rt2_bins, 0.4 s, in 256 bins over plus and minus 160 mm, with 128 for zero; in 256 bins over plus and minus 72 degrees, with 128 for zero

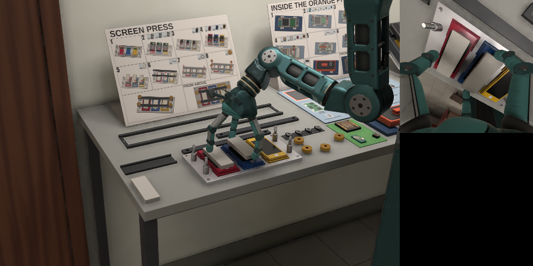R 333 28 913, 11 12 -99, -64 -75 -16, 118, tips 0 -67 153, 58 34 152, -58 34 152. Base. Camera -69 1199 1596, 35 -82 -46, -92 -39 1

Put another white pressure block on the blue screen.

0 128 128 121 128 129 129 77 128 128 128 128 128 128 129 127 129 128 128 128
